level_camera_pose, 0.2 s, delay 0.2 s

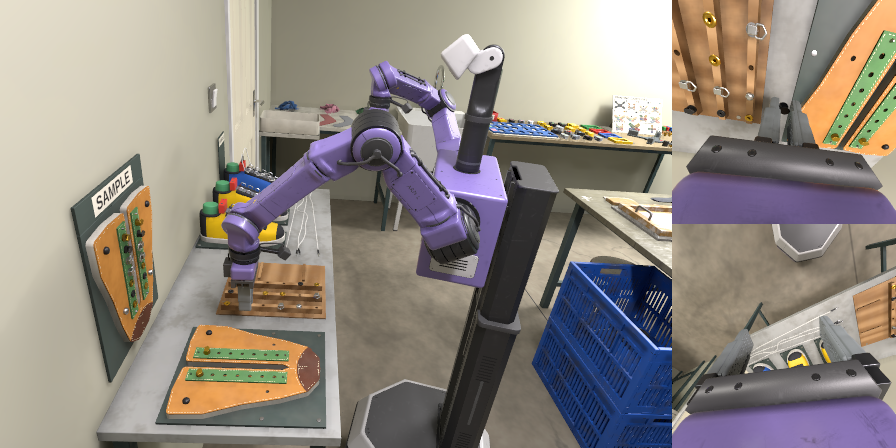R 154 389 1341, 0 100 0, -25 0 -97, 94. L -162 641 826, 0 100 1, 4 1 -100, 16. Base. Camera 707, 4 45 89, 100 -8 0
R539597585500600500475500403094 L459660457500600501504501400016 B500500500

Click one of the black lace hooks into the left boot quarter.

R538597585500600500475500403094 L454660430500600500504500400000
